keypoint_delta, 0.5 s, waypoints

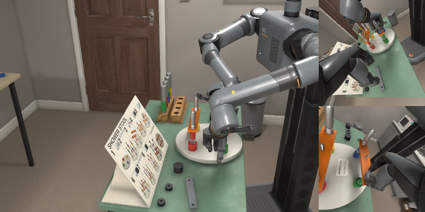R 267 746 1248, -1 100 -1, 69 1 73, 29, tips 16 25 123, 26 69 124, 6 70 124, -13 40 59. L 181 684 950, 0 100 -1, 16 -1 -99, 51, tips 17 -13 124, 27 -80 125, 6 -80 124, -13 -40 67. Base. Camera 916, -1 46 89, 100 3 0

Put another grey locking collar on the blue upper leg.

R503501501500501544501500459t503520494i499492498m500490497r500501498 L500500500501499496500499505t500500500i500500500m500500500r500500499 B500500500
